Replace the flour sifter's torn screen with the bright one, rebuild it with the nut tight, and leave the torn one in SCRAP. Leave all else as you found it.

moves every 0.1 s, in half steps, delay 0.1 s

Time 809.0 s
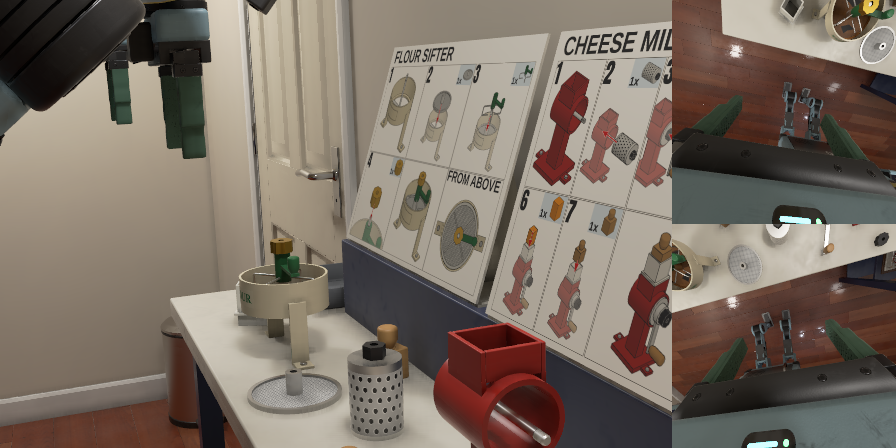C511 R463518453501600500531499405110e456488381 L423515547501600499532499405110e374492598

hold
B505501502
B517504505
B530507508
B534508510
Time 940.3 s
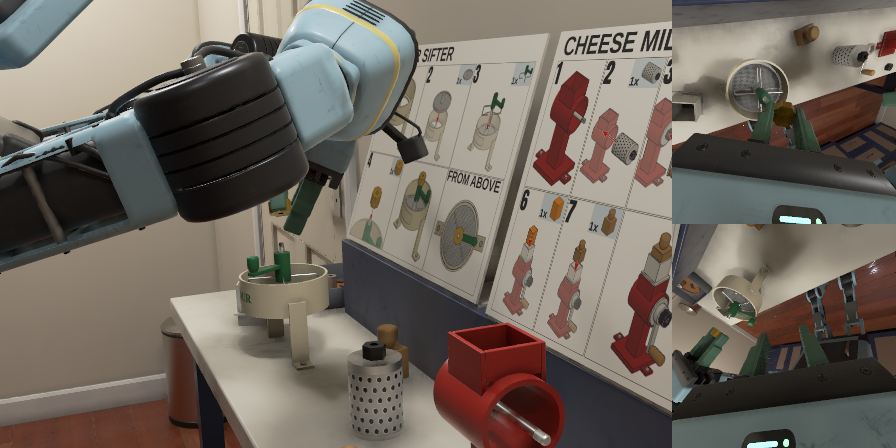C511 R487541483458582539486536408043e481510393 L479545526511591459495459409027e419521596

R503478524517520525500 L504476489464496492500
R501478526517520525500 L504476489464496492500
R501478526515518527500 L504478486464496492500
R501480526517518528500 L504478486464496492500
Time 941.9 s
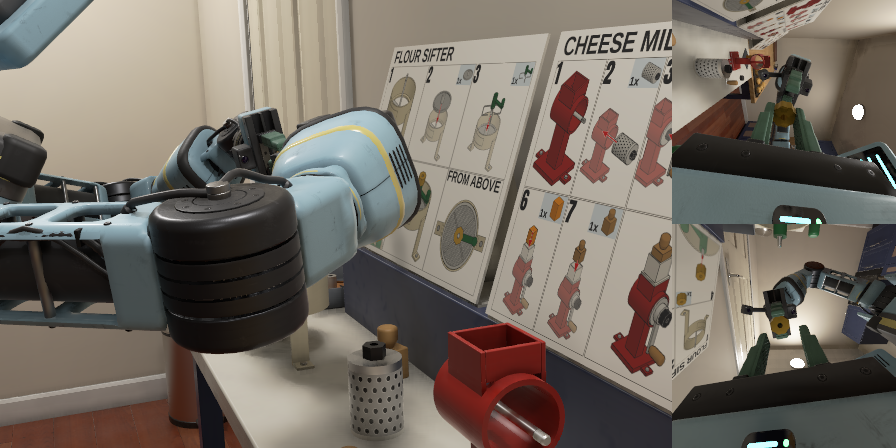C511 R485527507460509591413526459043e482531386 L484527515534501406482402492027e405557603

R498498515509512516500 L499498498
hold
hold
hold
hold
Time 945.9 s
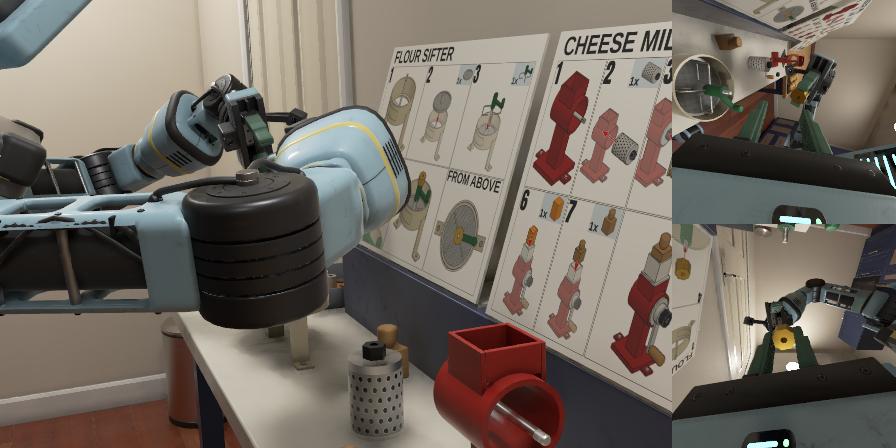C511 R481529519456515588418533453027e486529397 L475529537532536412493409460046e394544612

R492508512485482473500e504458541 L476512548535500512500
R492510512483480475500 L474514547536500514500
R493510514483480475500 L473516548536500514500
R495508512485482473500 L471518546535500512500
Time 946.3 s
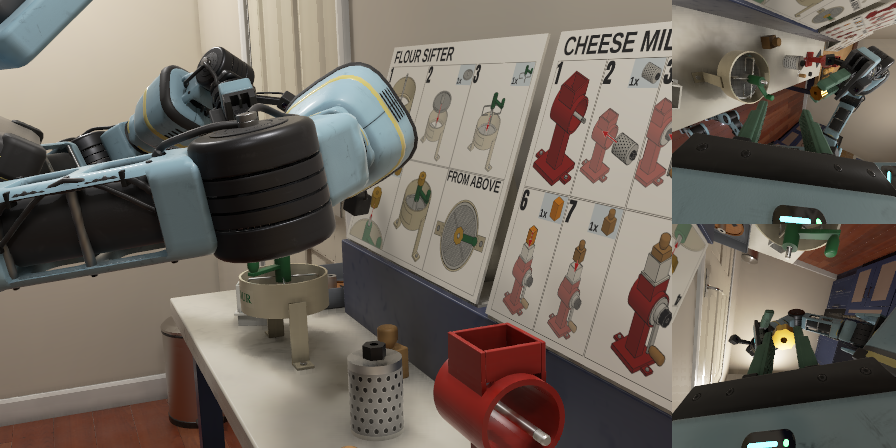C511 R479532522449536578434541437027e486520406 L470532547527561425502422437046e392536614

R494510511483482472500 L469518546536502511500
R494510511483482472500 L467518545536502514500
R496510511485480473500 L469516546536500514500
R496510511483480475500 L469516546535500512500
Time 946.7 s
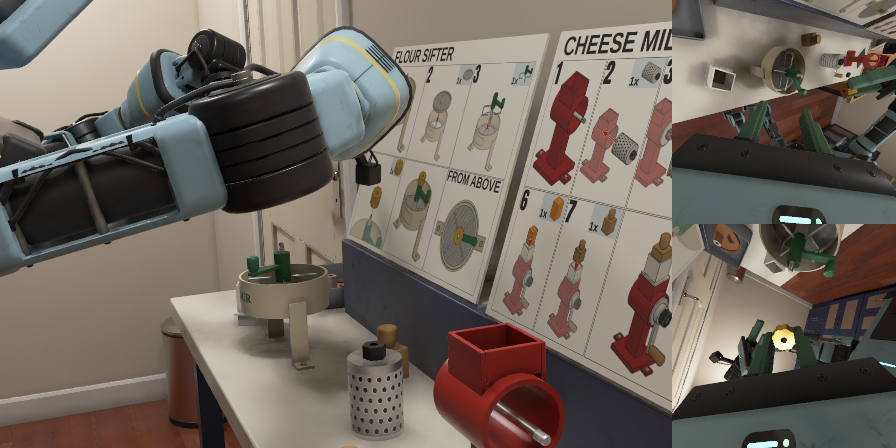C511 R478534524448555565453544424027e486512416 L463536557520581444508442419046e391530614

R496510511483482475500 L469516546535500512500e493474501
R496510511485482473500 L469516546535500512500
R497512508483480472500 L469514546536500514500
R498512510483482472500 L469514546536500514500e491476502
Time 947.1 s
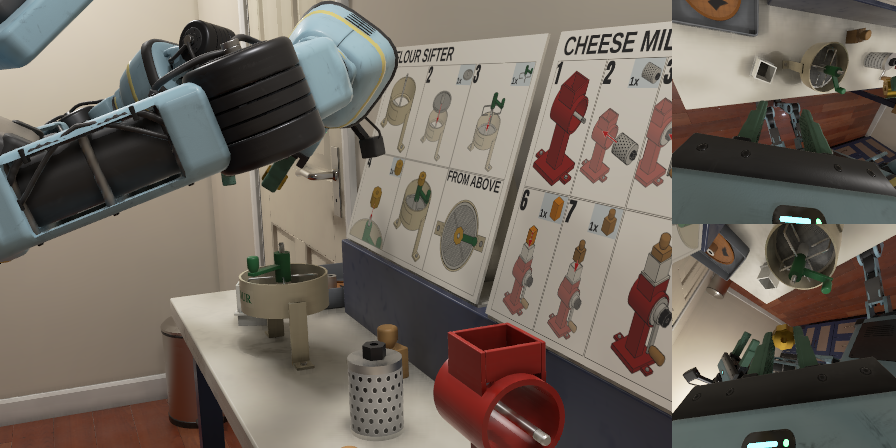C511 R478536527452572550473542413027e483506427 L456540568512594468513467407046e389525615

R499514508483482475500 L469514546535502512500
R499514508483480475500 L467514547535502512500
R501518507485480473500 L475510538528500510500
R501516504483482472500 L489502518
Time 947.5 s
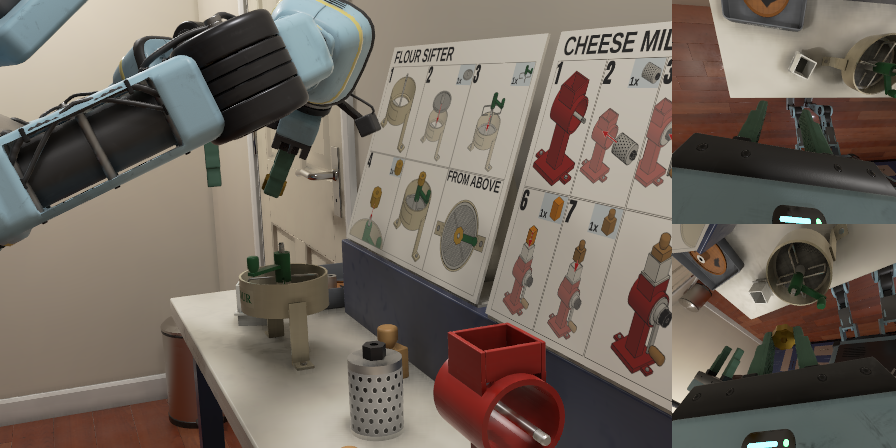C511 R478539529462586533495533406027e479500437 L449543578502600494514494401046e387522615

R503516503483482472500 Le486462499
R503516503485480473500
R503518500483480475500
R503518500483482475500e474480534 Le483464496
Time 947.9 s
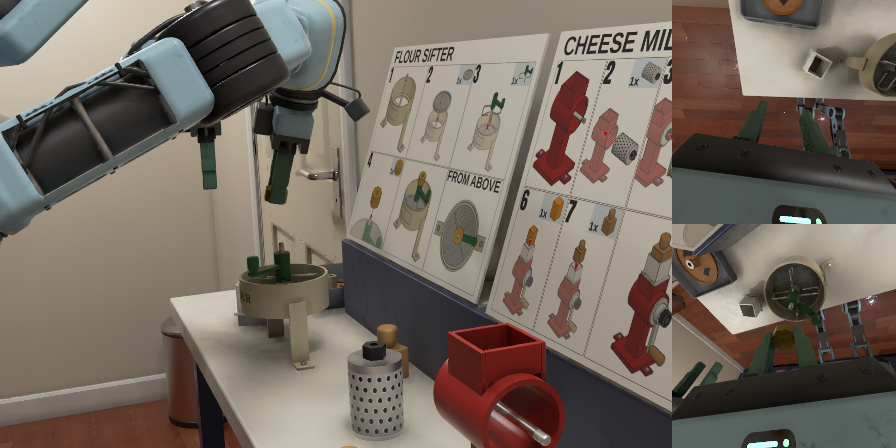C511 R478543530477596517515521403027e475496445 L448544580500600500515500401046e387521615

R504518499483482472500
R505516496485480473500
R506522498487484479500 L500500500500500500500
R504536499
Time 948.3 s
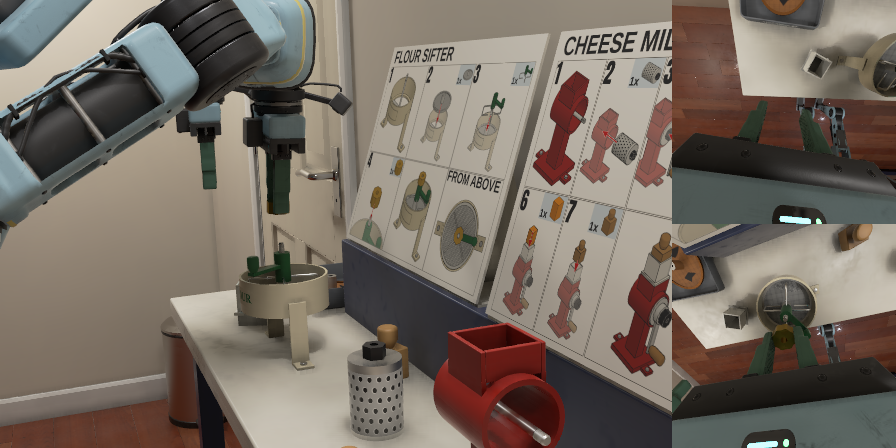C511 R479547529496600503532504405027e469493452 L447544580500600500515500401046e384517615

R500536500
R500524500
R500512500
hold
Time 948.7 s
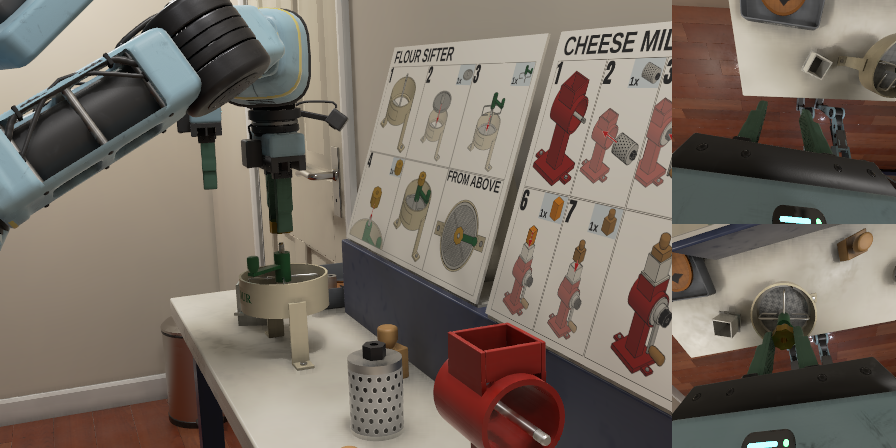C511 R479553529500600500534500406027e470495453 L448544580500600500515500401046e385517615

hold
R500500500
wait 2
R499502498
R497506500
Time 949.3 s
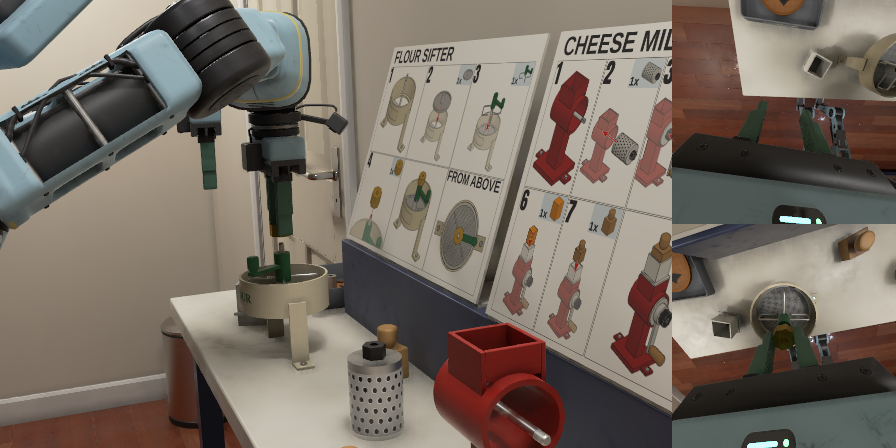C511 R479554529500600500534500406027e470495453 L448544580500600500515500401046e385517615

R498510501
R498512501
R500518500
R500522500
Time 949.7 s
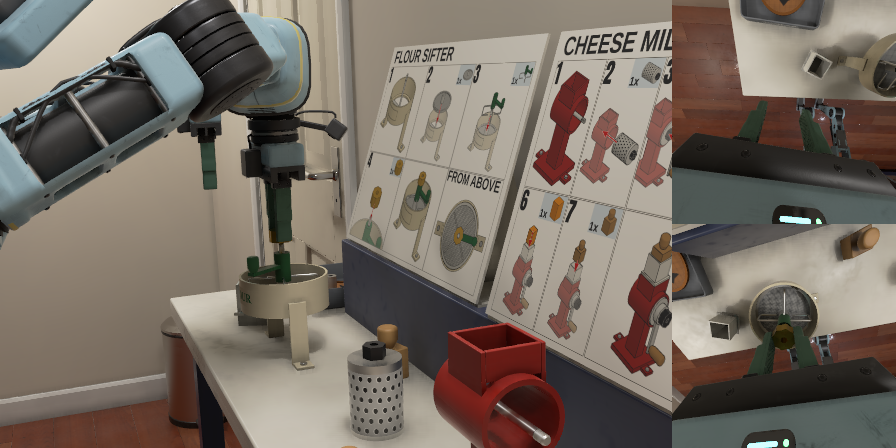C511 R479557529500600500534500406027e470496453 L448544580500600500515500401046e385517615

R500516500
hold
hold
R499502498500544500500e493488504
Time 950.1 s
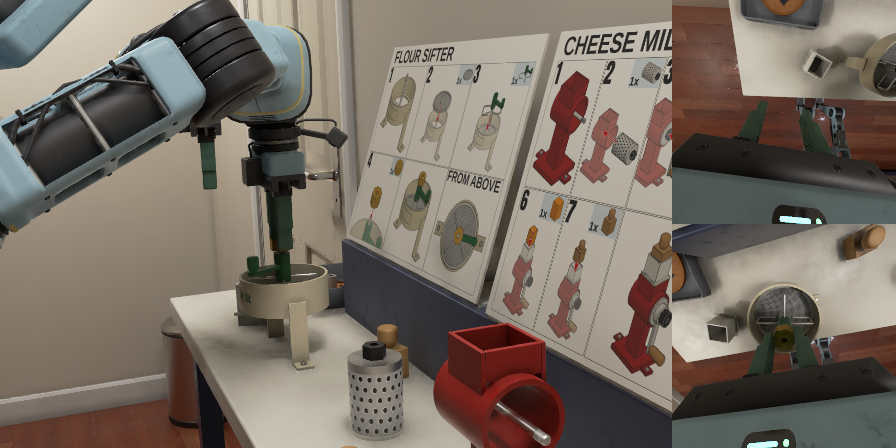C511 R479559529500600500534500406027e471497453 L448544580500600500515500401046e385517615

R499502498500590500500
R499502498498604501500 L500500500
R499502498498606501500e483478507
R502502499498606501500
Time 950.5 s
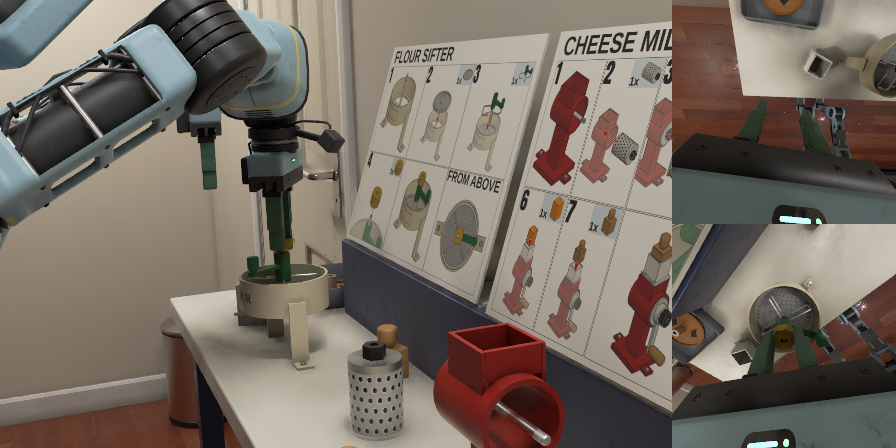C511 R479559529500600500472500404027e469494454 L448544580500600500515500401046e385517615

R502502499500606503500e481478506
R502502499501604502500
R502502499498604501500
R502502499498604501500e477480510
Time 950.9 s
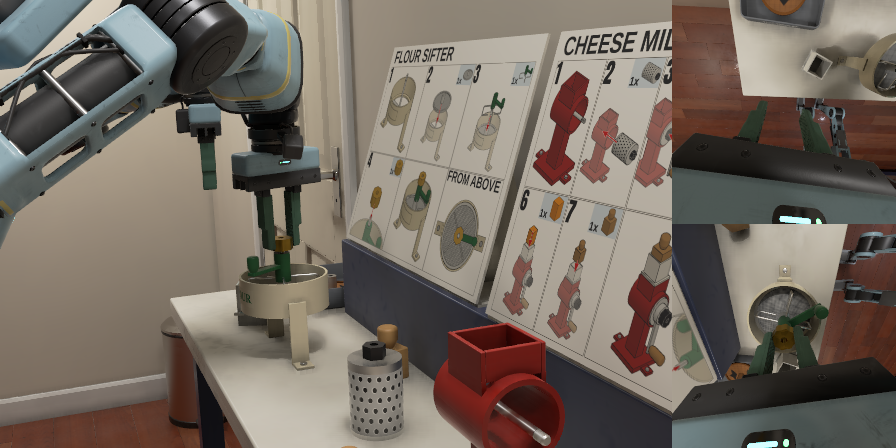C511 R479559529500600500412500453027e465489455 L448544580500600500515500401046e385517615

R502502499500602500500
R502502499501600502500e494494505
R502502499501600502500e506504498
R502502499501600502500
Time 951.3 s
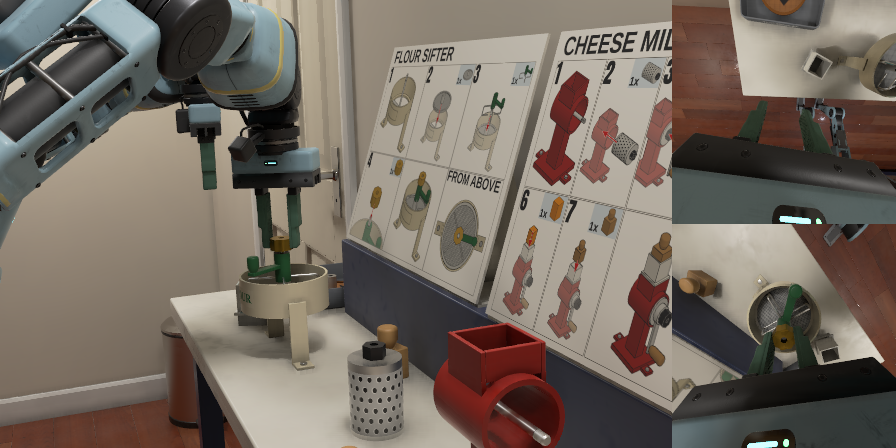C511 R479559529501600500404501529027e461485457 L448544580500600500515500401046e385517615

R502502499501598502500e502500499
R502502499501598502500e509506495
R502502499501600502500
R502502499501602502500e502500499
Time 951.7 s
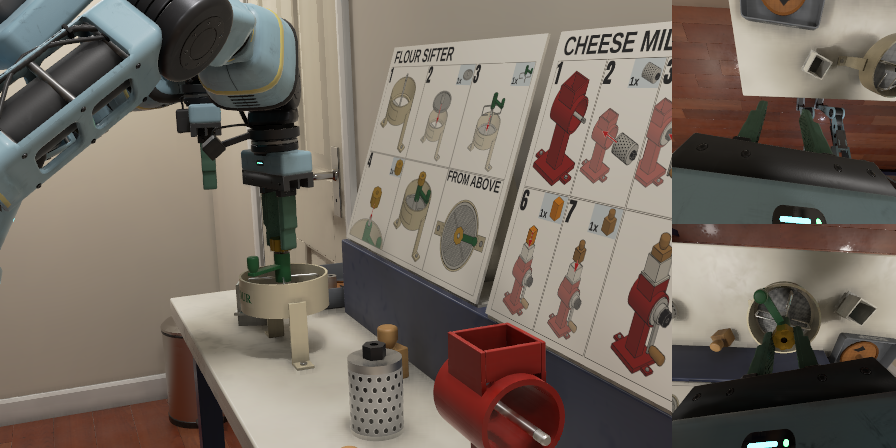C511 R479559529501600500450501587027e461485457 L448544580500600500515500401046e385517615

R502502499501600502500e510508494
R502502499501600502500
R502502499501600502500e502500499
R500502500501600502500e508504493
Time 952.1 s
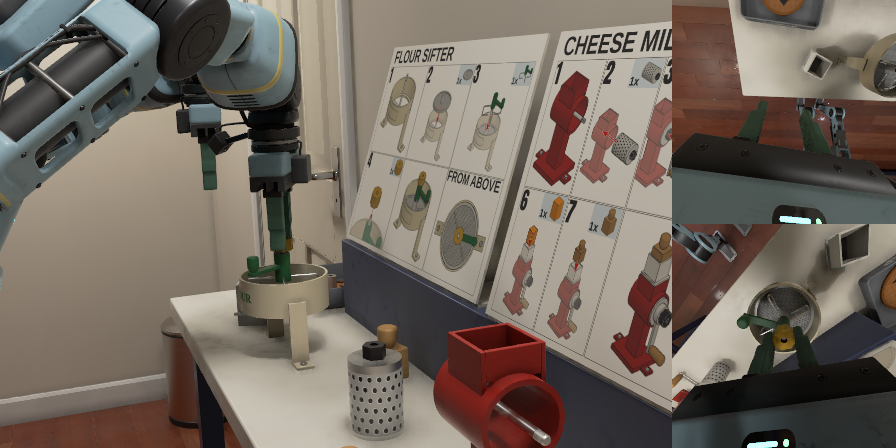C511 R479559529501600499525500597027e460485458 L448544580500600500515500401046e385517615

R502502499501600502500e503500497
R500502500501600502500e502500496
R502502499501598502500
R502502499501588502500
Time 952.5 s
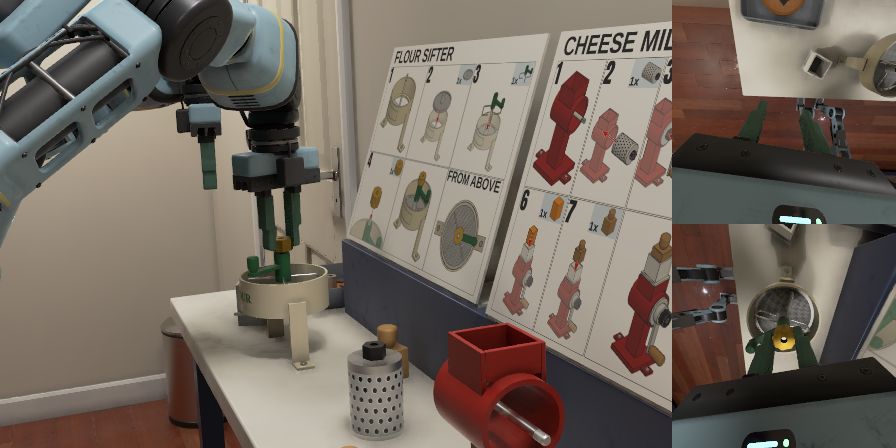C511 R479559529500600499585500553027e461485457 L448544580500600500515500401046e385517615

R502502499501550502500
hold
hold
R502502499500500500512
